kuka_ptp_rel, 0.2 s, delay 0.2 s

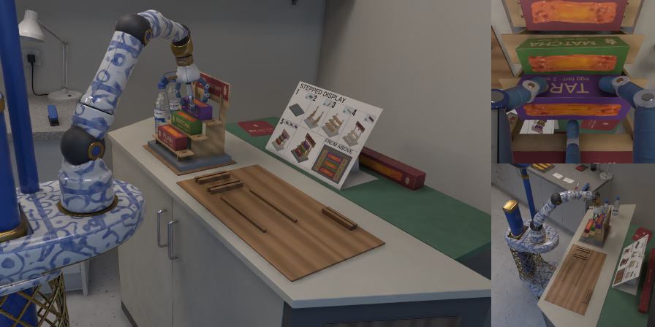R joints -20 30 22 77 -21 66 -15, 541 289 202, 23 0 -97, 49 87 11, 75, tips 0 -45 146, 40 22 147, -40 23 146. Torso joints 581. Base. Camera -245 -1164 675, 53 75 -39, 83 -56 6

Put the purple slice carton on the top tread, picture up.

PTP_REL {A1 -2.55, A2 -3.18, A3 -2.28, A4 6.50, A5 -5.94, A6 -7.36, A7 5.99}
